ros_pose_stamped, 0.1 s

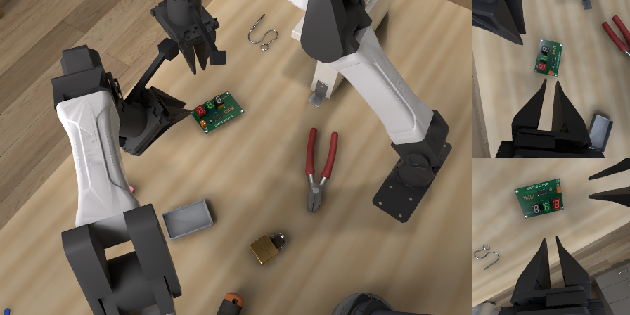R 482 -193 877, 2 7 -100, 32 94 7, 17. L 444 -106 875, -16 -59 -79, -95 30 -3, 16. Camera 106 197 1543, 27 -37 -89, -80 -61 1
right_pose: {position: {x: 0.4816, y: -0.1926, z: 0.8766}, orientation: {x: 0.164, y: 0.986, z: 0.037, w: 0.006}}
right_gripper: {position: 0.0169}
left_pose: {position: {x: 0.4444, y: -0.1059, z: 0.8746}, orientation: {x: 0.554, y: -0.768, z: 0.201, w: 0.251}}
left_gripper: {position: 0.0163}

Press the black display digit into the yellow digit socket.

finished: true
